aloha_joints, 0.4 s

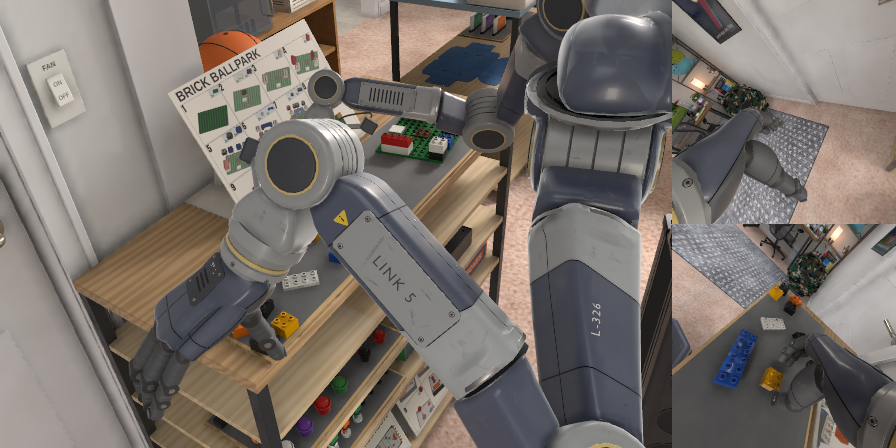R joints 33 35 -43 75 56 -85 -64, 510 -140 52, 0 -1 -100, 26 96 -1, 46, tips 15 16 124, 24 77 126, 6 77 126, -10 41 66, -22 39 60. L joints 85 71 -61 119 53 -102 49, 402 411 296, 0 0 -100, -82 -57 0, 96, tips 15 12 123, 21 -106 124, 4 -106 125, -13 -107 122, -28 -104 102. Torso joints 687. Base. Camera 144 747 755, 27 -75 -60, -96 -28 -9
[1.490, 1.238, -1.067, 2.080, 0.919, -1.778, 0.849, 1.00, 0.015, 0.012, 0.123, 0.021, -0.106, 0.124, 0.004, -0.106, 0.125, -0.013, -0.107, 0.122, -0.028, -0.104, 0.102, 0.569, 0.605, -0.745, 1.304, 0.980, -1.477, -1.117, 0.48, 0.015, 0.016, 0.124, 0.024, 0.077, 0.126, 0.006, 0.077, 0.126, -0.010, 0.041, 0.066, -0.022, 0.039, 0.060, 0.687, 0.000, 0.000, 0.000]

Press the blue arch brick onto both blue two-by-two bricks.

[1.490, 1.238, -1.067, 2.080, 0.919, -1.778, 0.849, 1.00, 0.015, 0.012, 0.123, 0.021, -0.106, 0.124, 0.004, -0.106, 0.125, -0.013, -0.107, 0.122, -0.028, -0.104, 0.102, 0.565, 0.630, -0.734, 1.341, 0.990, -1.518, -1.077, 0.49, 0.015, 0.015, 0.124, 0.024, 0.078, 0.125, 0.006, 0.077, 0.125, -0.010, 0.041, 0.066, -0.021, 0.039, 0.060, 0.687, 0.000, 0.000, 0.000]
